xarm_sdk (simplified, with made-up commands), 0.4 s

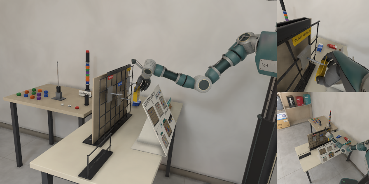R 522 -573 240, 28 -31 -91, -76 -64 -1, 50, tips 15 15 124, 21 81 125, 4 81 125, -12 75 122, -28 76 109. Base. Camera 1244 537 623, -53 -80 -29, -84 53 7
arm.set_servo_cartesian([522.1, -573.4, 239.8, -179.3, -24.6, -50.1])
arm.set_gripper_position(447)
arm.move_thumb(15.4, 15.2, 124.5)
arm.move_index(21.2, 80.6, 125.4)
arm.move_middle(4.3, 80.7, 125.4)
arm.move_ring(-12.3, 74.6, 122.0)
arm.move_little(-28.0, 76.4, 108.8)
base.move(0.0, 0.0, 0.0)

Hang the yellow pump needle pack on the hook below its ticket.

arm.set_servo_cartesian([535.5, -591.8, 235.1, -179.3, -24.6, -50.1])
arm.set_gripper_position(315)
arm.move_thumb(16.3, 29.2, 122.4)
arm.move_index(20.9, 71.8, 124.6)
arm.move_middle(3.9, 74.9, 124.3)
arm.move_ring(-12.3, 74.5, 122.0)
arm.move_little(-27.9, 76.2, 108.8)
